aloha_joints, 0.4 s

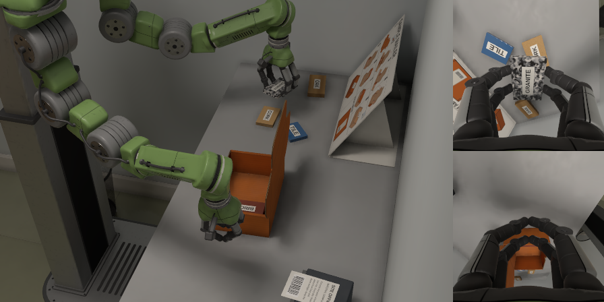R joints 22 5 56 47 131 152 -83, 524 -311 134, -2 26 -97, -100 -6 0, 0, tips 18 -6 146, 18 7 146, -18 7 146, -18 -6 146. L joints 15 -6 62 55 57 -144 16, 508 312 123, 0 0 -100, -90 43 0, 49, tips 18 31 146, 18 -33 146, -18 -33 146, -18 32 146. Torso joints 725. Base. Camera 867 -1279 1253, -24 72 -65, 96 29 -4
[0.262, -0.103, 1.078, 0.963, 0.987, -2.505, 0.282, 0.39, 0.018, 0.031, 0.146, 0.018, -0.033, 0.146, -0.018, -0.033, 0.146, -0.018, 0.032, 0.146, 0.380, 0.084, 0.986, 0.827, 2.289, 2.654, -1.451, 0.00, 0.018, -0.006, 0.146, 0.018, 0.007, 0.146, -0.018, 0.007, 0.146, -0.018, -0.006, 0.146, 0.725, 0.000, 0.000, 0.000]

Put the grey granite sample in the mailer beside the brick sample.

[0.039, -0.149, 1.092, 1.015, 1.030, -2.554, 0.238, 0.27, 0.018, -0.004, 0.131, 0.018, 0.017, 0.121, -0.018, 0.017, 0.121, -0.018, -0.017, 0.121, 0.380, 0.077, 1.011, 0.806, 2.296, 2.647, -1.446, 0.00, 0.018, -0.004, 0.144, 0.018, 0.004, 0.144, -0.018, 0.004, 0.144, -0.018, -0.003, 0.144, 0.723, 0.000, 0.000, 0.000]
